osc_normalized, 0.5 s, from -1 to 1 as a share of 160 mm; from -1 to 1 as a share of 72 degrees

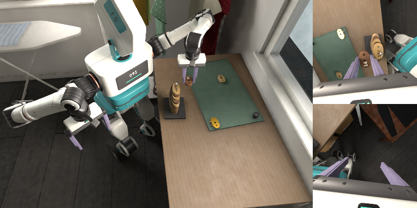R 320 -339 1092, 0 0 -100, 0 -100 0, 128. L 338 221 1046, 0 1 -100, -64 -77 -1, 41. Base. Camera 807 -398 1866, -46 38 -80, 66 75 -2

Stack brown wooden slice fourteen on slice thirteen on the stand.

[0.000, 0.000, 0.000, 0.000, 0.000, 0.000, -1.00, -0.048, -0.062, 0.103, -0.002, -0.005, -0.005, 0.56, 0.000, 0.000, 0.000]
